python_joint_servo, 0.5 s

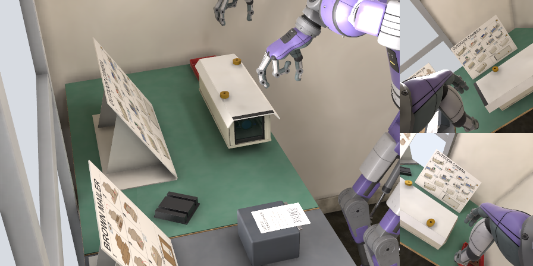R joints 93 93 -57 133 75 -71 44, 406 -323 211, 2 1 -100, 100 0 2, 70, tips 15 4 124, 24 89 125, 6 89 125, -10 40 66. L joints 141 48 -105 138 71 -80 92, 410 104 212, 0 0 -100, -100 1 0, 70, tips 15 -4 124, 24 -89 126, 6 -89 125, -10 -40 66. Torso joints 464. Base. Camera 900 1457 959, -17 -83 -53, -97 23 -6
right.servo_j([1.621, 1.618, -0.990, 2.324, 1.310, -1.242, 0.768])
right.gripper.move(0.070)
right.move_thumb(0.015, 0.004, 0.124)
right.move_index(0.024, 0.089, 0.125)
right.move_middle(0.006, 0.089, 0.125)
right.move_ring(-0.010, 0.040, 0.066)
left.servo_j([2.467, 0.830, -1.839, 2.405, 1.238, -1.389, 1.612])
left.gripper.move(0.070)
left.move_thumb(0.015, -0.004, 0.124)
left.move_index(0.024, -0.089, 0.126)
left.move_middle(0.006, -0.089, 0.125)
left.move_ring(-0.010, -0.040, 0.066)
torso.move(0.464)
base.move(0.000, 0.000, 0.000)

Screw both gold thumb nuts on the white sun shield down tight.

finish()
